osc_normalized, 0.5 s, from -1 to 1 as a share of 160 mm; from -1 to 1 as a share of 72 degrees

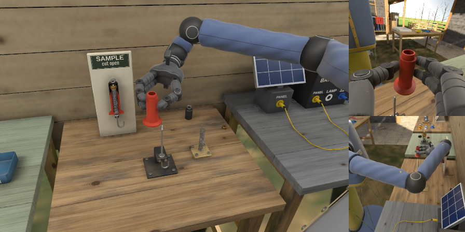R 649 82 297, -73 65 -21, 66 75 3, 27, tips 0 -25 176, 15 25 178, -15 24 178. Base. Camera 60 318 678, 74 -38 -56, -44 -90 3

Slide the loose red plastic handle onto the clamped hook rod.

[-0.002, -0.115, -0.031, 0.000, 0.000, 0.000, 0.84, 0.000, 0.000, 0.000, 0.000, 0.000, 0.000, 0.000, 0.000, 0.000, 0.000, 0.000, -0.001]
